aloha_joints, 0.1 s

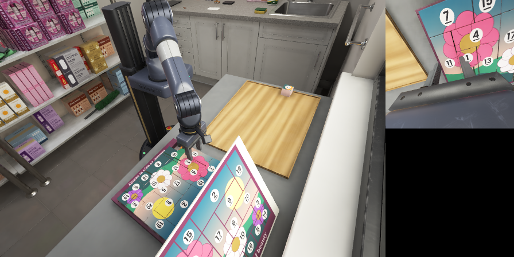R joints 38 61 54 0 64 -36, 527 -371 58, 0 0 -100, -4 -100 0, 48. Torso joints 556. Base. Camera 845 -746 653, -46 56 -69, 83 56 -10
[0.671, 1.066, 0.949, -0.003, 1.125, -0.626, 0.44, 0.556, 0.000, 0.000, 0.000]

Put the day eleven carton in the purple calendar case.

[0.671, 1.066, 0.949, -0.003, 1.126, -0.627, 0.52, 0.556, 0.000, 0.000, 0.000]
